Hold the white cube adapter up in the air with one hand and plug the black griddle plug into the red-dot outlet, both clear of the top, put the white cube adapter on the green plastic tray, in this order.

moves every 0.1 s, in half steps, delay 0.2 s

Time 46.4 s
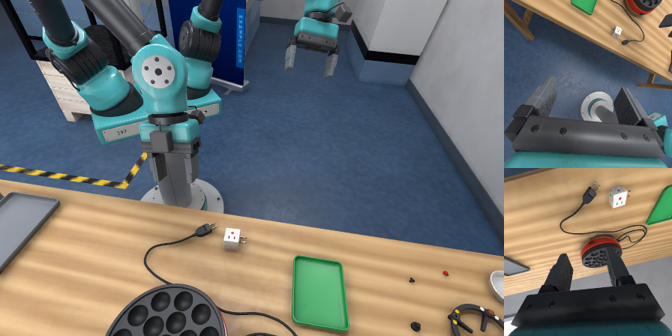C544 R473599338504592460599490487056 L541567407489581443401483496094

R582570484496498512500
R572562484497498510500
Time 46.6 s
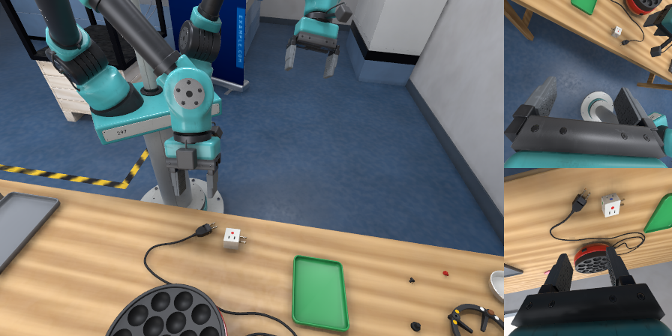C544 R482607336501592460599494487056 L541567407489581443401483496094

R557548488497498508500
R536528492
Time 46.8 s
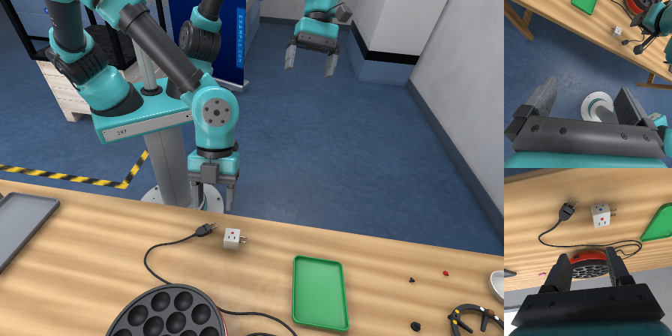C544 R490614334497591459599498488056 L541567407489581443401483496094

R518514496499498502500
hold
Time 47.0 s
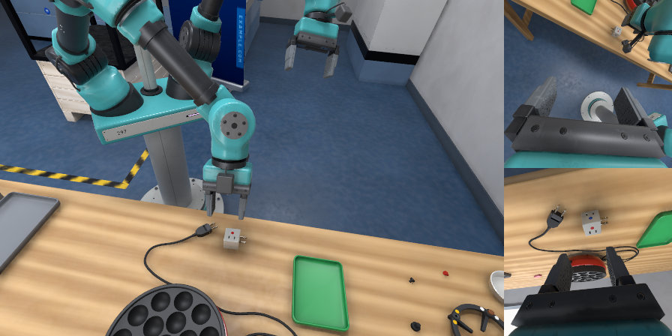C544 R494618333495591458599500489056 L541567407489581443401483496094

R503502500
hold
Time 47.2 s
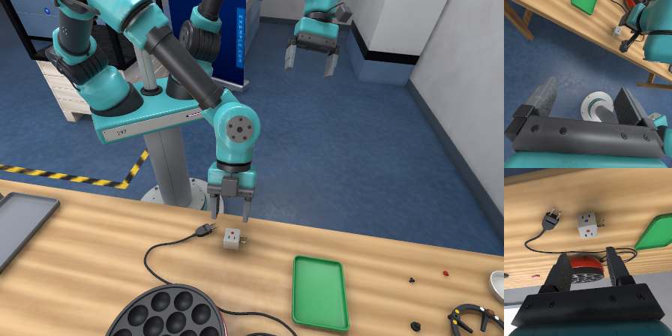C544 R495618333496591458599500489056 L541567407489581443401483496094

hold
hold
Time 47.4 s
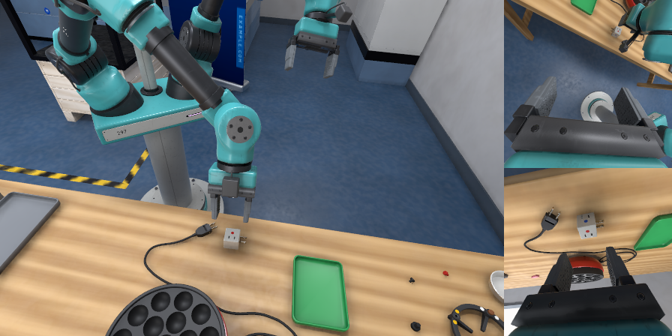C544 R495618333496591458599500489056 L541567407489581443401483496094

R500502500
R500510500
R502520501
R503538500
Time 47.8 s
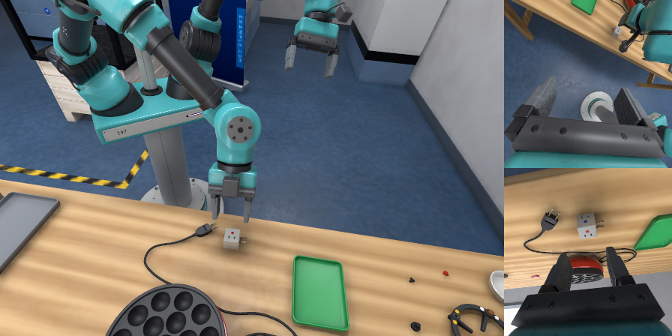C544 R495619333496591458599500489056 L541567407489581443401483496094

R504550495499502502500
R502554491
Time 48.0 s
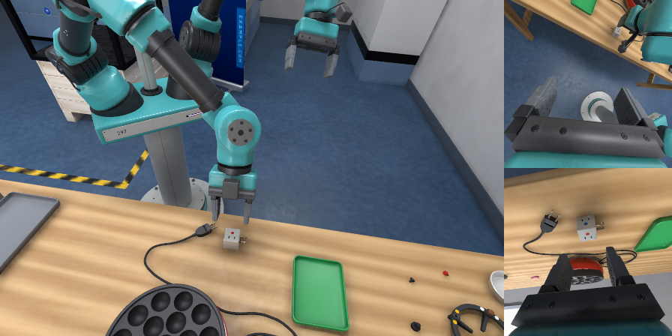C544 R495622333496591458599500489056 L541567407489581443401483496094

R501550488
R498538489
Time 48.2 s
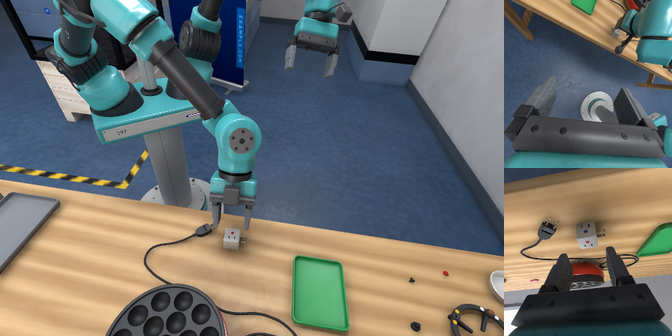C544 R496628332495590458599501488056 L541567407489581443401483496094

R499524492
R499510494
